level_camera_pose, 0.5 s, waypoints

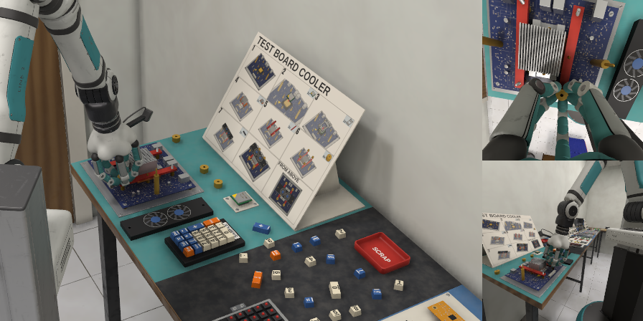R -225 1035 1467, 14 98 14, -22 17 -96, 15, tips 0 -17 147, 15 -4 148, 9 11 146, -8 12 146, -15 -6 147. Base. Camera 1085, 2 56 83, 100 -4 0
R444759617514598514478517404015t500500500i500500500m500500500r500500500l500500500 B500500500

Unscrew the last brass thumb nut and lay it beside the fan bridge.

R444757617514598515457520412019t500498500i502499500m501502500r499501500l498500500
